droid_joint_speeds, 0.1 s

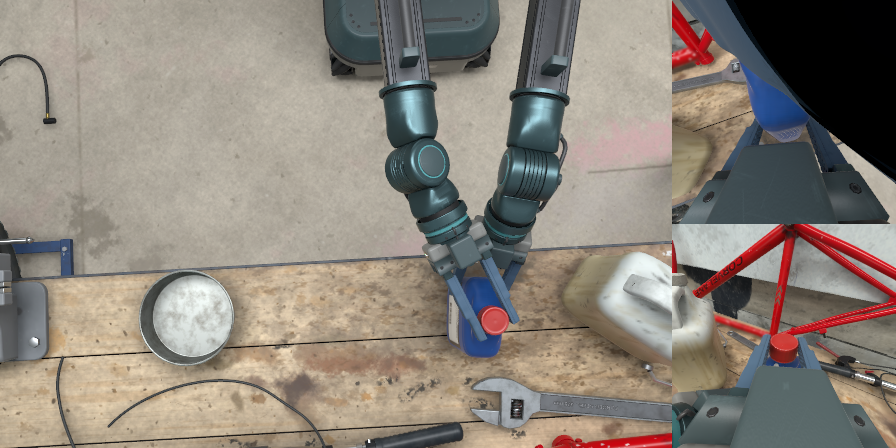R joints -3 131 146 61 -24 -63, 940 -37 219, 89 41 -20, 42 -91 0, 39. L joints -13 142 170 2 -47 -3, 901 -33 92, 65 -18 -74, -27 -96 0, 58. Torso joints 640. Camera 864 -246 1135, -8 0 -100, 6 100 0

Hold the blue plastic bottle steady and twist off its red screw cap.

[0.10, 0.016, 0.016, 0.44, -0.39, -0.48, 1.00, 0.00, 0.000, 0.000, 0.00, 0.00, 0.00, 0.40, 0.000]
